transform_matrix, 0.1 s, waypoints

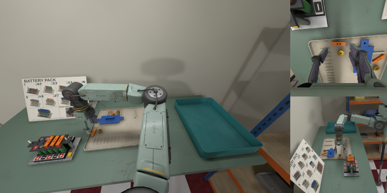R 656 260 74, 0 0 -100, 99 -10 0, 63. Base. Camera 243 -11 562, 81 -10 -58, -12 -99 0
matrix: 0.101 0.995 0.000 0.656 0.995 -0.101 0.003 0.260 0.003 0.000 -1.000 0.074; gripper: 0.063
base: 0.000 0.000 0.000

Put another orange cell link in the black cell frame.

matrix: 0.102 0.995 0.001 0.656 0.995 -0.102 0.003 0.260 0.003 0.001 -1.000 0.069
base: -0.001 0.000 0.000
